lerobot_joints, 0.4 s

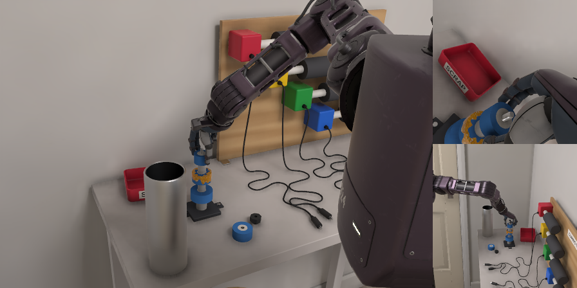R joints 40 101 -79 113 33 -50 105, 319 -521 161, 0 0 -100, 54 -84 0, 41, tips 13 13 105, 20 67 105, 5 67 105, -8 34 55, -18 33 50. Torso joints 853. Base. Camera 255 379 642, 3 -89 -45, -100 -4 2
{"j1.pos": 39.7, "j2.pos": 100.8, "j3.pos": -79.1, "j4.pos": 112.8, "j5.pos": 33.2, "j6.pos": -50.4, "j7.pos": 105.2, "grip.pos": 51, "thumb_x.pos": 12.9, "thumb_y.pos": 13.1, "thumb_z.pos": 104.6, "index_x.pos": 19.8, "index_y.pos": 67.1, "index_z.pos": 105.5, "middle_x.pos": 5.1, "middle_y.pos": 66.8, "middle_z.pos": 105.2, "ring_x.pos": -8.2, "ring_y.pos": 34.1, "ring_z.pos": 55.0, "little_x.pos": -17.9, "little_y.pos": 33.2, "little_z.pos": 49.7, "t1.pos": 852.6, "forward.pos": 0.0, "left.pos": 0.0, "turn_left.pos": 0.0}

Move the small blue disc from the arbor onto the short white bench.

{"j1.pos": 39.7, "j2.pos": 100.8, "j3.pos": -79.1, "j4.pos": 112.8, "j5.pos": 33.2, "j6.pos": -50.4, "j7.pos": 105.3, "grip.pos": 41, "thumb_x.pos": 12.8, "thumb_y.pos": 17.1, "thumb_z.pos": 104.6, "index_x.pos": 19.8, "index_y.pos": 62.1, "index_z.pos": 105.4, "middle_x.pos": 5.1, "middle_y.pos": 61.8, "middle_z.pos": 105.2, "ring_x.pos": -8.3, "ring_y.pos": 34.1, "ring_z.pos": 55.1, "little_x.pos": -17.4, "little_y.pos": 33.2, "little_z.pos": 49.1, "t1.pos": 852.6, "forward.pos": 0.0, "left.pos": 0.2, "turn_left.pos": 0.0}
